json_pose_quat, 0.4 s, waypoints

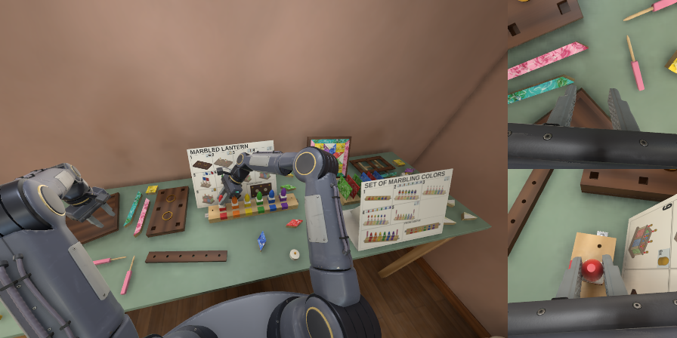R 552 30 107, -14 60 -79, 97 23 0, 24. L 513 461 159, 0 0 -100, -89 45 0, 40. Base. Camera 56 -16 733, 72 -16 -67, -21 -98 0
{"right": {"position": [0.552, 0.030, 0.107], "rotation": [0.254, -0.586, -0.742, -0.201], "gripper": 0.024}, "left": {"position": [0.513, 0.461, 0.159], "rotation": [0.002, 0.524, -0.851, 0.001], "gripper": 0.040}, "base": [0.000, 0.000, 0.000]}

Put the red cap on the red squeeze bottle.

{"right": {"position": [0.551, 0.031, 0.100], "rotation": [0.254, -0.587, -0.742, -0.201], "gripper": 0.020}, "left": {"position": [0.512, 0.461, 0.159], "rotation": [0.001, 0.525, -0.851, 0.001]}, "base": [0.000, 0.001, 0.000]}
